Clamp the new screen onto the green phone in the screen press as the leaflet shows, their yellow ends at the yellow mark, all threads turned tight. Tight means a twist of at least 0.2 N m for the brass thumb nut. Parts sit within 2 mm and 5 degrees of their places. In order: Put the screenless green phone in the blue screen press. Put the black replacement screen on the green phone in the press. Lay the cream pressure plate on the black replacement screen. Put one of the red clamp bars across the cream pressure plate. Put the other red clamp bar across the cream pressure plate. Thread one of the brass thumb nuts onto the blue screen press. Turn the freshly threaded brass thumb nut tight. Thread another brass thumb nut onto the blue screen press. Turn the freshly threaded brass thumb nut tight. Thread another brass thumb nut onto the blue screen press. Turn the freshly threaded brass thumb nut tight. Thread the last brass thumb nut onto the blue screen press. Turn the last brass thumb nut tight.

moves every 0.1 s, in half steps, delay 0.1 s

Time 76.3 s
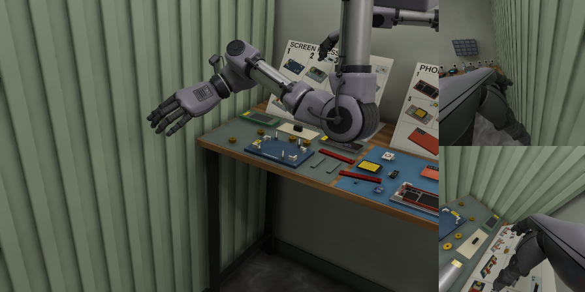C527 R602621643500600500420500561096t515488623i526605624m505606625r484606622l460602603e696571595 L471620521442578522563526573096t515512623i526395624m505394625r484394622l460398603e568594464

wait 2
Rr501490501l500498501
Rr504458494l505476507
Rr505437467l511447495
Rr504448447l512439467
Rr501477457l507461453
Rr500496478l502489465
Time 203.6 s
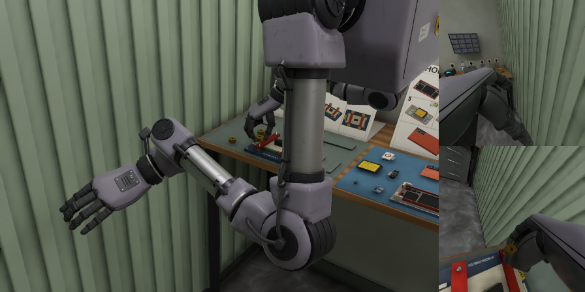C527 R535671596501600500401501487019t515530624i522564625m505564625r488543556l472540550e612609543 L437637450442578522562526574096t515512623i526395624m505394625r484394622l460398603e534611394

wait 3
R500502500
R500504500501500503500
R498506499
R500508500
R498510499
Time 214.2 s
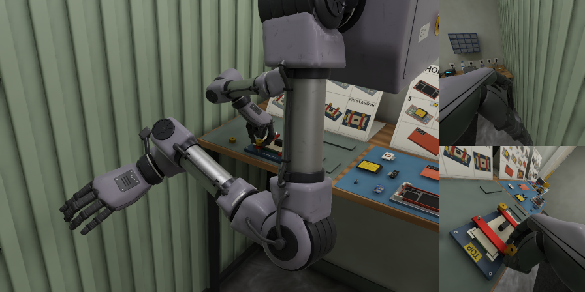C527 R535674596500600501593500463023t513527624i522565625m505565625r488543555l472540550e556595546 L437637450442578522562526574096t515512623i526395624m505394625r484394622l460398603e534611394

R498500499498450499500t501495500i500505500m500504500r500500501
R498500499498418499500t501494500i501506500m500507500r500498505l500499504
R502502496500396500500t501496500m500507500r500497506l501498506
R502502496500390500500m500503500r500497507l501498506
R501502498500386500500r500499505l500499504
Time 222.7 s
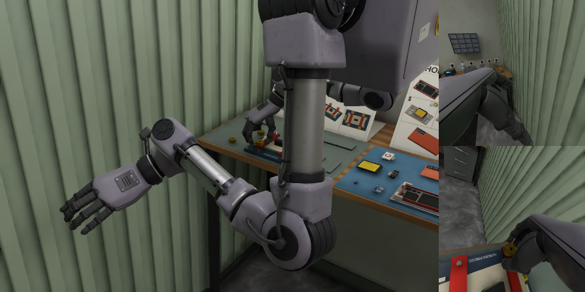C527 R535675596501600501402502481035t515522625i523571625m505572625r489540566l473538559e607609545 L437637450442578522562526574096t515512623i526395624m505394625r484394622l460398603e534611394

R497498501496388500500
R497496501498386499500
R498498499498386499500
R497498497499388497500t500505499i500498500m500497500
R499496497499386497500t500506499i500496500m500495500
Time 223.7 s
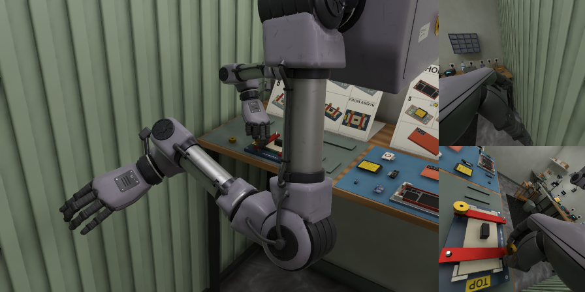C527 R535674596499600500534500406023t515528625i522567625m505565626r489540566l473538559e559589559 L437637450442578522562526574096t515512623i526395624m505394625r484394622l460398603e534611394

R500498500501508498500t501511497i500496499m500495498r500500498l500500499
R500500500500522500500t502518494i499493497m500492496r500500497l500500497
R500500500500548500500t502516495i499493498
R500500500500582500500t501512497i500495499m500494498r500500497
R500500500500604500500t501513496i500494498r500500497l500500498
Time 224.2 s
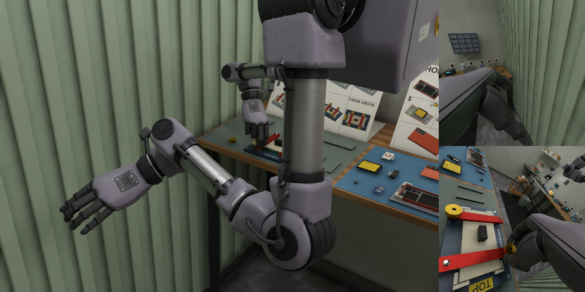C527 R535674596500600500517500401019t515531624i522565625m505564625r489540563l473538557e563591559 L437637450442578522563526574096t515512623i526395624m505394625r484394622l460398603e534611394

R500500500499614502500t501515495i499492498m500493497l500500498
R500500500499614502500t502517495m500491497r500500497l500500498
R500500500501614503500i499491498l500501498
R498500499501614503500r500501497l500501498
R498500499500614504500t502516495l500501498
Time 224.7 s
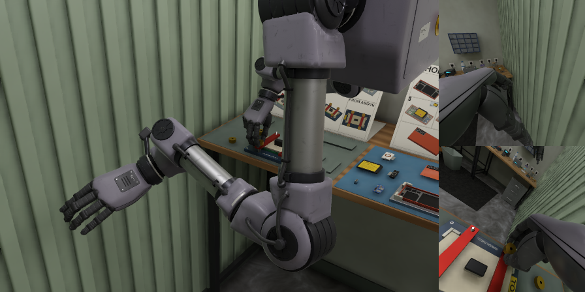C527 R535675596502600500428502431019t515531624i522566625m505564625r489540559l473538554e594605553 L437637450442579522563526574096t515512623i526395624m505394625r484394622l460398603e534611394

R497500501501614503500t502516495i499493498m500493497r500501498l500501498
R497500501501612503500t501515495r500501499
R497500501503614503500t501514496i500494498m500494497r500501499l500501499
R497500501504616502500t501514496m500495498r500501499
R497500501503612499500
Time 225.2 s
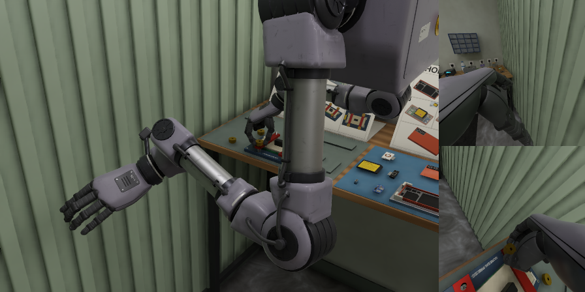C527 R535675596501600499401501516019t515530624i522565625m505563625r488542556l472539551e612612534 L437637450442579522563526574096t515512623i526395624m505394625r484394622l460398603e534611394

R497500501503612499500t502515496m500494498
R499500502504612500500t502516495
R498500504503612499500
R497500503503612497500
R498500504503612497500
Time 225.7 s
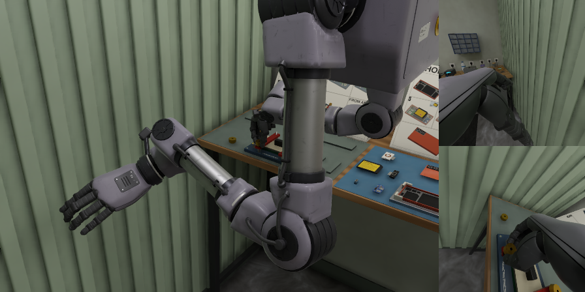C527 R535675596499600498472501596019t515530624i522565625m505563625r488543556l472540551e598616515 L437637450442578522562526574096t515512623i526395624m505394625r484394622l460398603e534611394

R498500504502612496500t502517495
R498500504502612496500
R498500504502612496500
R501498503501612498500
R501498503499612497500
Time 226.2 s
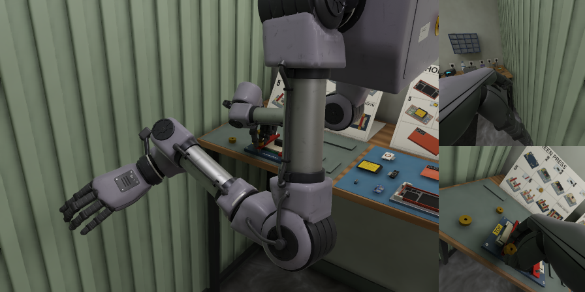C527 R534675596499600500567501574019t514530624i522565624m505564625r488543555l472540551e575612521 L437637450442578522562526574096t515512623i526395624m505394625r484394622l460398603e534611394

R501500503499612497500
R501498503499612497500t501508498i500497499m500496499
R501498503498612499500t500499500i500499500m500499500
R502498501496588498500i500501500m500501500
R502498501496546498500
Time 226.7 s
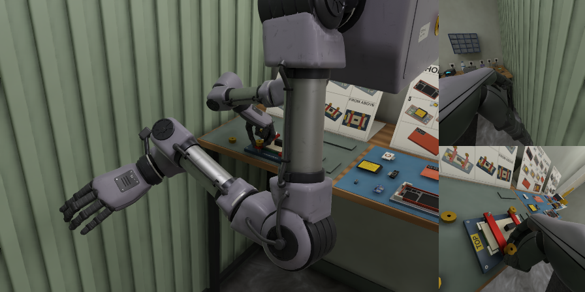C527 R534675596499600501598501482020t513530624i522565625m505565625r488543555l472540551e557598542 L437637450442578522562526574096t515512623i526395624m505394625r484394622l460398603e534611394

R501498498498506499500t501500500i500501500
R501500498498480499500t501499500i500501500m500500499
R500500500498450499500t501495500i500505500m500505499r500500501
R500500500500418500500t501493500i501506500m500506500r500498505l500499504
R500502496500396500500t501495500r500499505l501498505
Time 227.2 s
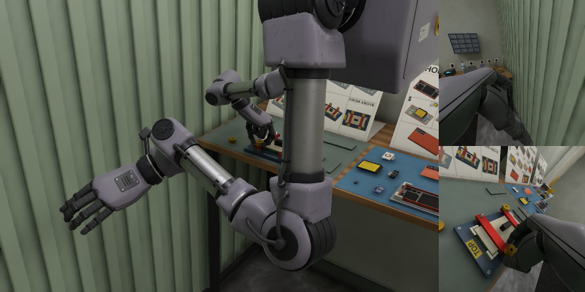C527 R534674597500600500598500479026t514527624i522568625m505567625r488543556l472540551e556597544 L437637450442578522562526574096t515512623i526395624m505394625r484394622l460398603e534611394

R502502496500390500500i500501500r500499505l501498506
R500502500502388501500r500499506l500499504
R500502500502386501500l500500503
R501502498502386501500l500500502
R501500498502388501500
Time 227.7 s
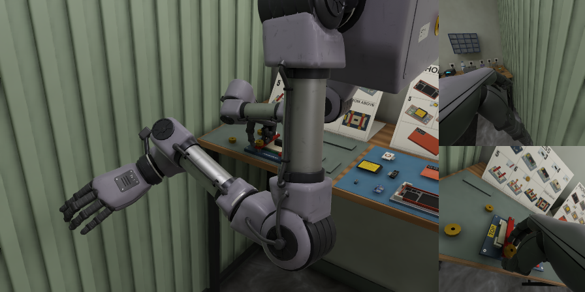C527 R534675596500600499572501570035t515522624i523571625m505572625r489540564l473538558e573611523 L437637450442579522562526574096t515512623i526395624m505394625r484394622l460398603e534611394

R502498501502386501500r500500501
R503500499502386501500
R500500500501388503500
R500500500499386502500
R501498503499386502500
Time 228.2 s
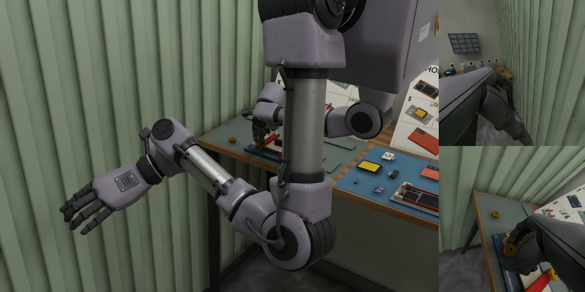C527 R534675596501600499478501598035t515522624i523571625m505572625r489540566l473538559e596616515 L437637450442579522563526574096t515512623i526395624m505394625r484394622l460398603e534611394

R501498503501386503500
R500498500498386504500
R500498500497388503500
R499496502498388504500
R499496502499388502500
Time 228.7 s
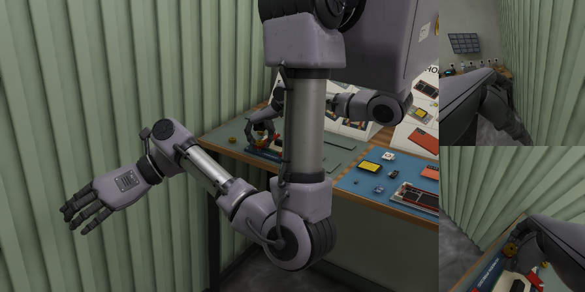C527 R535675596502600500405501532035t515522624i523571625m505572625r489540566l473538559e611613531 L437637450442579522563526574096t515512623i526395624m505394625r484394622l460398603e534611394

R497496501497388501500
R497498501496386500500
R498498504496386500500
R497498501497388501500
R498496499497388501500
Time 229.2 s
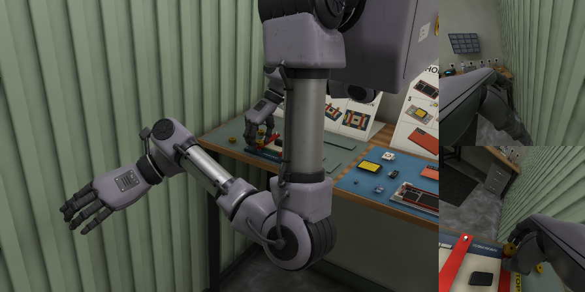C527 R535675596501600501423501436035t515522624i523571625m505572625r489540566l473538559e597606552 L437637450442578522562526574096t515512623i526395624m505394625r484394622l460398603e534611394

R498496499498386499500
R498498499499386497500t500503500i500498500m500497500
R497498497499384497500t500505500i500495500m500495500
R497496497499412497500i499492500
R499494497499452497500t500504500i500497500m500495500
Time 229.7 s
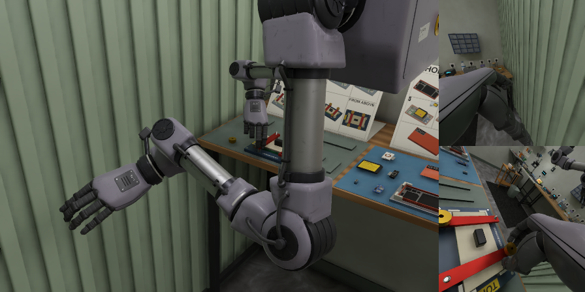C527 R535675597499600501513501401030t515524624i522569625m505569625r489540566l473538559e565592559 L437637450442578522562526574096t515512623i526395624m505394625r484394622l460398603e534611394

R503496499500486496500t500504500i500502500m500495500
R500498500
Rt500499500i500501500m500499500
Rt500505498i500496499m500497498r500500499l500500499
Rt501508498i499494499m500496498r500500497l500500497
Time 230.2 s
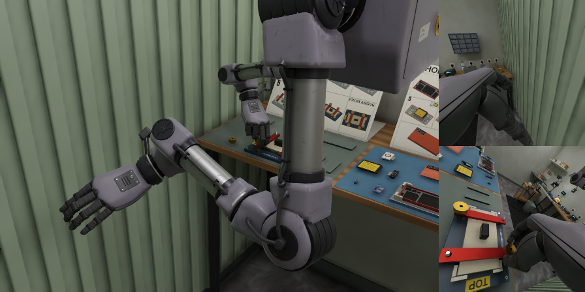C527 R534674596500600500534500406024t515528624i522569625m505565626r489540566l473538559e558587560 L437637450442578522562526574096t515512623i526395624m505394625r484394622l460398603e534611394

R500500500500508500500
R500500500500522500500t501508498m500496498r500500497
R502502501500548500500t501510497i500495499m500495498r500500497l500500498
R502502501502576501500t501512497i500494499m500494498l500500498
R502502501502596501500t501513497m500493498r500500497l500500498
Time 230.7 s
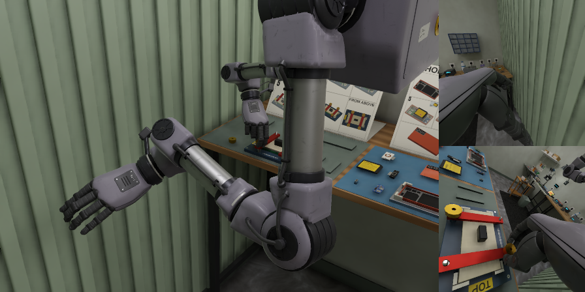C527 R534675596501600500523500403020t515529624i522566625m505564625r489540563l473538556e562590560 L437637450442578522562526574096t515512623i526395624m505394625r484394622l460398603e534611394

R502500501499602502500t501514496i499492498m500492497r500501497l500501498
R500500500499604502500t502516495i499492498m500491497l500501498
R500502500499604502500t502517494i499491497m500491496r500501497l500501498
R500502500501602503500r500501498l500501498
R500502500501602503500r500501498
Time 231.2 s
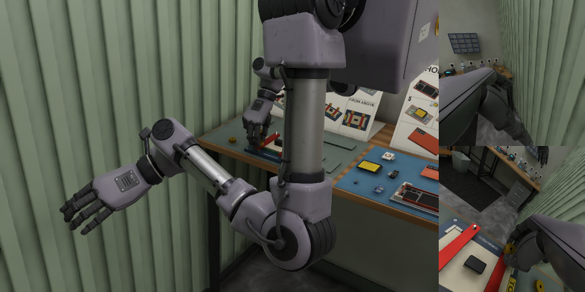C527 R535675596502600500433501426019t515530624i522565625m505563625r488541558l473539553e592604554 L437637450442579522563526574096t515512623i526395624m505394625r484394622l460398603e534611394

R500500500501604503500
R500500500501604503500
R498500499501606503500
R497500501502604501500
R497500501502602501500
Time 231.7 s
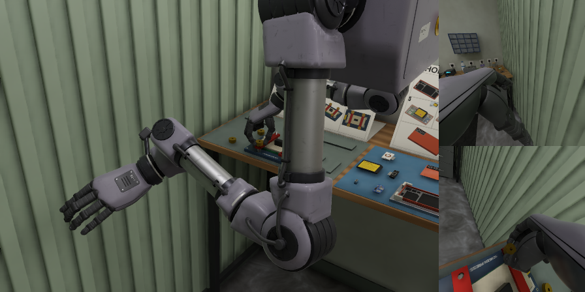C527 R535675596501600499401501510019t515530623i522565624m505563624r488542556l472539551e612611538 L437637450442579522563526574096t515512623i526395624m505394625r484394622l460398603e534611394

R497500501504604500500
R497500501504604500500
R497500501503604499500
R498500504503604499500
R497500503503602497500m500493498r500501500l500501499
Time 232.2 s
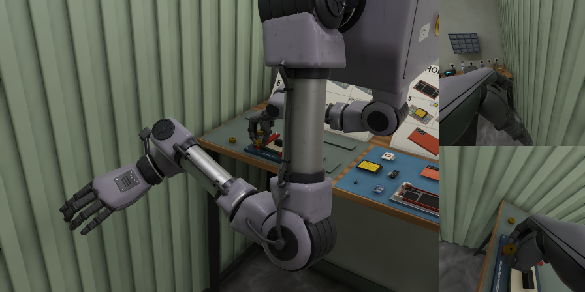C527 R535675596499600499449501586019t515530624i522565624m505563624r488542556l472539551e603616517 L437637450442578522562526574096t515512623i526395624m505394625r484394622l460398603e534611394

R497500501503580497500
R499498502503540499500
R501500503501512498500
hold
hold
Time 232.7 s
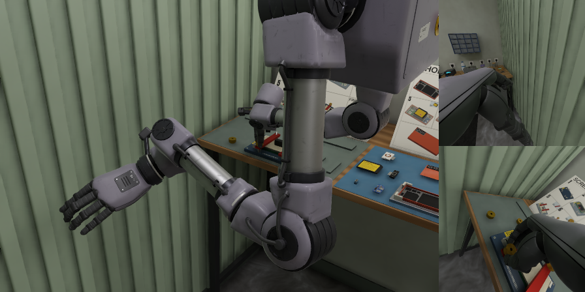C527 R534675596499600500502500600019t513530623i522564624m505563625r488543556l472540551e592616514 L437637450442578522562526574096t515512623i526395624m505394625r484394622l460398603e534611394

R499500502501514498500t505527490i499488497m500488495
R499500502501530498500t506531488i499486496m500486494
R501500503500538500500t506532486i499484495m500484493
R501500503500536500500t507533486
R501500503501524498500
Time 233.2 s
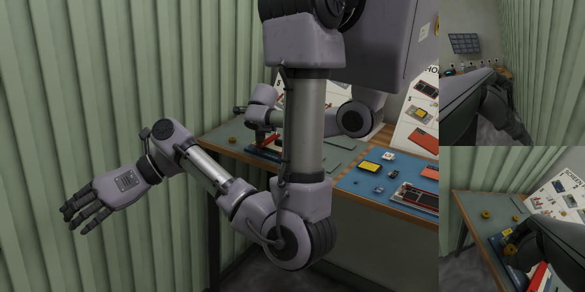C527 R534675596499600500519500598018t513530624i522563624m505563625r488543556l472540551e588615514 L437637450442578522562526574096t515512623i526395624m505394625r484394622l460398603e534611394

hold
hold
R501500503498510499500
R501500503498522499500
R501500503500528500500
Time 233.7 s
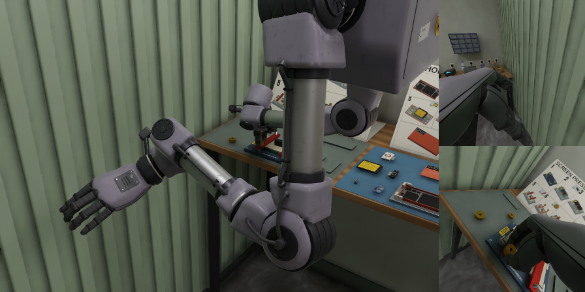C527 R534675596500600501530500595018t513530624i522563624m505562625r488543556l472540551e585614516 L437637450442578522562526574096t515512623i526395624m505394625r484394622l460398603e534611394

R502500501501526498500t509534486m500485494
R502500501501516498500
hold
Rt510532486
R501500503498502499500
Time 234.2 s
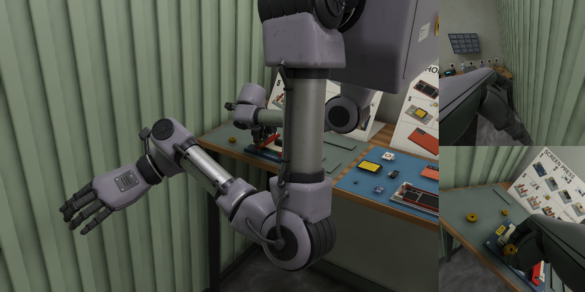C527 R534675596500600501547500588018t513530624i522563625m505563625r488543556l472540551e581614517 L437637450442578522562526574096t515512623i526395624m505394625r484394622l460398603e534611394

Rt509531487i499486495m500486494
hold
R501500503500502500500
R501500503500516500500m500487494
R501500503500528500500t509530487
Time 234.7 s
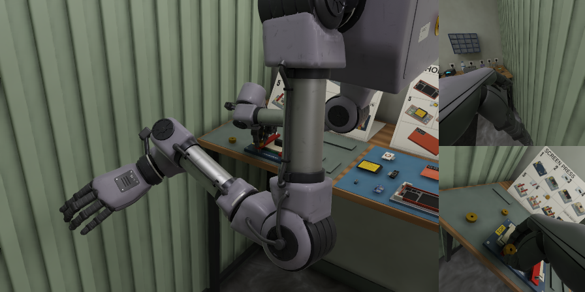C527 R534675596500600500547500588018t514530624i522563625m505562625r488543556l472540551e580613518 L437637450442578522562526574096t515512623i526395624m505394625r484394622l460398603e534611394

R499500502500522500500
hold
hold
R500500500500504500500t507524492i499490497m500490496
Rt502508498i500496499m500496499
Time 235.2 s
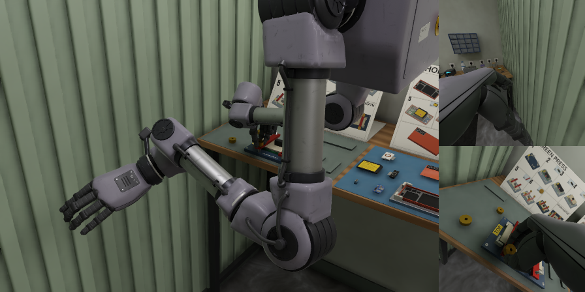C527 R534675596500600500558500581018t514530624i522563625m505563625r488543556l472540551e578613519 L437637450442578522562526574096t515512623i526395624m505394625r484394622l460398603e534611394

Rt500499500i500501500m500501500
hold
Rt501500500i500501500
R500500500500500500500t501500500i500501500m500501500
Rt501498500i500503500m500503500
R500500500500496500500t501494500i501508500m500508500r500499503l500499502
